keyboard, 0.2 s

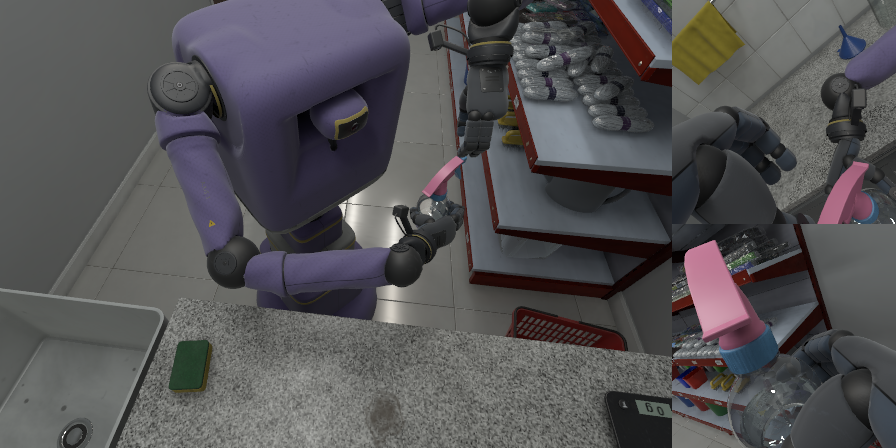R 194 593 471, -3 46 88, 100 -2 5, 59, tips 17 5 106, 26 79 107, 7 79 107. L 215 406 477, 1 100 -1, 0 1 100, 37, tips 16 -14 105, 26 -66 106, 7 -66 106. Camera 774, -1 80 59, 100 1 0

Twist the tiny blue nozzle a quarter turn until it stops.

R> d8 w7 q1 x15 L> d1 w2 e18
